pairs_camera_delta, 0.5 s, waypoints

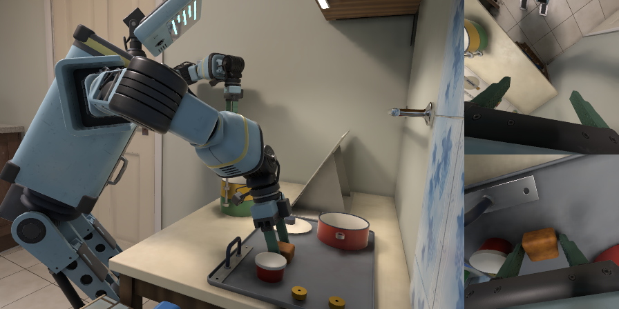R 111 218 712, 26 97 0, 41 -11 90, 64. L -5 -157 1296, -4 99 16, -22 -16 96, 110. Base. Camera 346, 4 -99 -16

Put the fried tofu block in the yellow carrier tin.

R: position x=+0 y=+0 z=+0 rotation rx=+0.1 ry=+0.1 rz=-0.2 grip=-9 | L: position x=+0 y=+0 z=+0 | base forward=+0 left=+0 turn_left=+0.0
